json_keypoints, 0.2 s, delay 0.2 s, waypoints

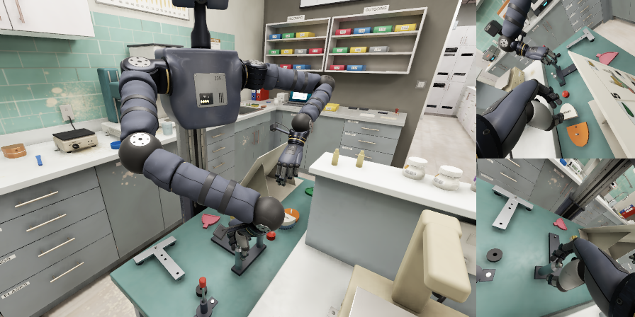R 474 -110 79, 0 1 -100, -99 13 0, 27, tips 15 26 124, 24 68 126, 6 67 125, -10 40 66, -22 39 60. L 358 161 171, 0 0 -100, -44 90 0, 16, tips 15 -31 124, 24 -62 126, 7 -62 126, -10 -40 66, -21 -39 59. Base. Camera 867 -377 566, -77 51 -39, 55 84 1
{"right": {"points": [474.2, -111.6, 199.0, 497.5, -113.3, 78.9, 451.0, -107.3, 79.0], "thumb": [14.9, 25.9, 124.4], "index": [23.7, 68.3, 125.8], "middle": [6.3, 67.5, 125.3], "ring": [-10.2, 40.3, 65.7], "little": [-21.7, 38.8, 59.7]}, "left": {"points": [358.6, 160.7, 290.9, 350.2, 176.9, 170.9, 366.1, 144.6, 170.8], "thumb": [15.1, -31.2, 124.4], "index": [23.9, -62.3, 125.9], "middle": [6.8, -62.0, 125.6], "ring": [-9.8, -39.9, 66.0], "little": [-21.0, -38.9, 59.3]}, "base": [0.0, 0.0, 0.000]}

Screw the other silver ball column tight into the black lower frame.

{"right": {"points": [473.7, -111.2, 197.8, 493.1, -105.3, 77.9, 455.1, -117.3, 77.8], "thumb": [14.9, 30.9, 124.4], "index": [23.7, 62.3, 125.8], "middle": [6.3, 62.5, 125.3], "ring": [-10.4, 40.5, 65.4], "little": [-21.4, 38.8, 59.8]}, "left": {"points": [358.2, 160.9, 291.4, 349.9, 177.3, 171.4, 365.9, 144.6, 171.4], "thumb": [14.6, -31.7, 124.5], "index": [23.7, -62.8, 125.7], "middle": [6.8, -61.9, 125.6], "ring": [-10.1, -40.0, 66.5], "little": [-20.7, -39.0, 59.3]}}
